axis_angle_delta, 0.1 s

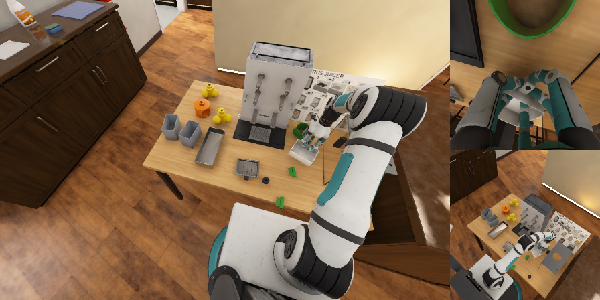R 614 -86 58, -24 11 -97, -63 -77 7, 20, tips 0 -16 143, 24 -8 146, 9 13 143, -14 17 144, -21 -6 145. Base. Head 16 58. Camera 9 205 816, 51 15 -85, 28 -96 0

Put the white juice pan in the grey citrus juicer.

position: 0.1 0.0 0.4; rotation: 0.30 0.95 0.04 0.2; gripper: 0.5; thumb: 0.0 1.3 -0.8; index: -3.2 1.1 -2.1; middle: -1.3 -1.9 -1.5; ring: 1.7 -1.9 -1.6; little: 2.6 0.7 -1.7
base: 0.0 0.0 0.0
